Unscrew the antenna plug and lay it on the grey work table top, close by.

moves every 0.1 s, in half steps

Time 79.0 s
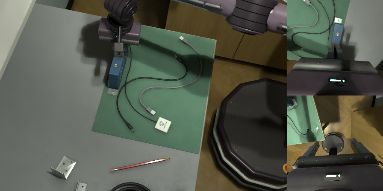C562 R555699482500600500524500597110e620619520 L493739415498600500400498499007e567660393

L508498497503390500500e500504503
L508498497503390500500e500504503
L508498497503392500500e503508508
L508498497501390499500e500508514
L510498498501390499500e500502508
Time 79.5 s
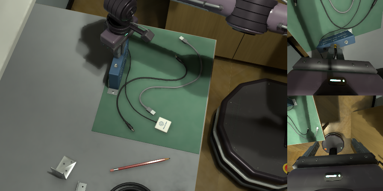C562 R555700482500600500524500597110e620619520 L493739414498600500451499413007e567659393

L510498498501402499500e500504508
L510498498503418500510e502508507
L510498498501450501507e500508503
Le503508506
hold
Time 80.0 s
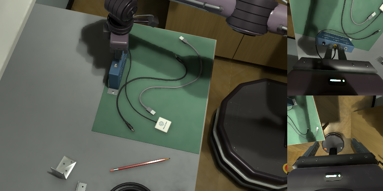C562 R555700482500600500524500597110e620619520 L493739414498600500499500400018e567659392

L508498500500506500500
L507500498500536500500
L507500498499570499500
L507498496497592500500
L507498498499604501500
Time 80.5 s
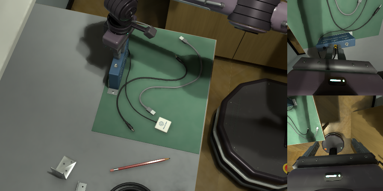C562 R555700482500600500524500597110e620619520 L493739414498600500446499416014e567656391

L506498497499608501500e502502504
L507498498497608500500e499510510
L506500500497610500500e500508511
L506498500499610501500e503510511
L506498500499610501500e500512508
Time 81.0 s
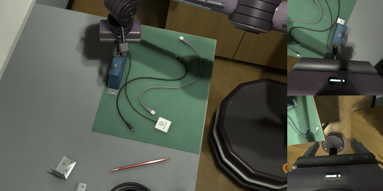C562 R555700482500600500524500597110e620619520 L493739415498600501400498505014e567655390

L506498497497608500500e500508511
L506498497497608500500e500506511
L506498500499610501500e503510511
L506500500499610501500e502512510
L506500500497608500500e500508511
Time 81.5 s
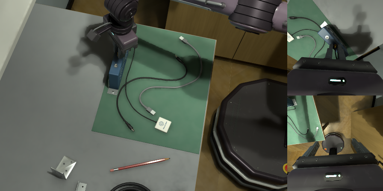C562 R555700482500600500524500597110e620619520 L493739414498600500453499588014e567655390

L504498498497598500500e500504511
L507498498499584501500e502512510
L507498498500550500500
hold
L504500498500502500500
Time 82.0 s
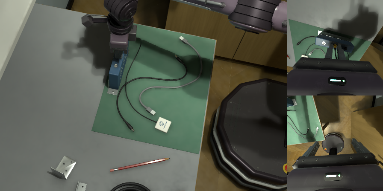C562 R555700482500600500524500597110e620619520 L493739414498600500502500600014e567656391

L506500500500500500485
L507498498
hold
hold
hold
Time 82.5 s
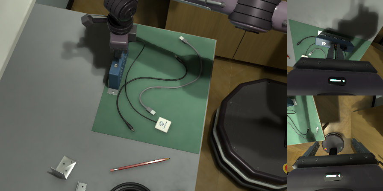C562 R555700482500600500524500597110e620619520 L493739414498600500502500600008e567656391

hold
L507500498500494500500
L507498498501464501500
L506498500501430501500
L507498498501408499500
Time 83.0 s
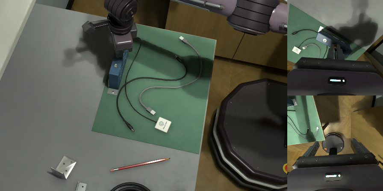C562 R555700482500600500524500597110e620619520 L493739414498600500466499594007e567657392

L507500498503396500500e503526520
L507500498501392501500e500506503
L507500498503392500500e502504504
L507500498503392500500e503508508
L507500498503390500500e503510508
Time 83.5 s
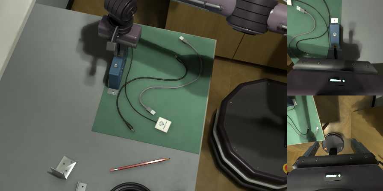C562 R555699482500600500524500597110e620619520 L493739414498600500402498519007e567660393

L507500498503390500500e502508507
L507498498503390500500e503506506
L507498498503390500500e503506506
L507500498503392500500e503508508
L507498498503392500500e502504504
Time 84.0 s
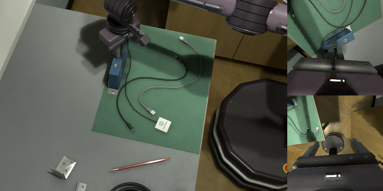C562 R555699482500600500524500597110e620619520 L493739414498600501434499425007e567660393

L507498498501392499500e500502508
L507498498501400499500e503504511
L507498498501416501510e502506504
L507500498501450501507e501504501
hold
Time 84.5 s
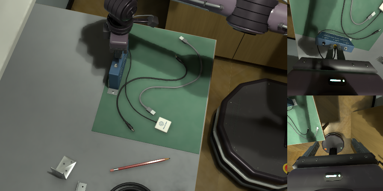C562 R555700482500600500524500597110e620619520 L493739414498600500499500400017e567659393

hold
L506496500500506500500
L507498498499536501500
L507498498499570501500
L508498497500592500500
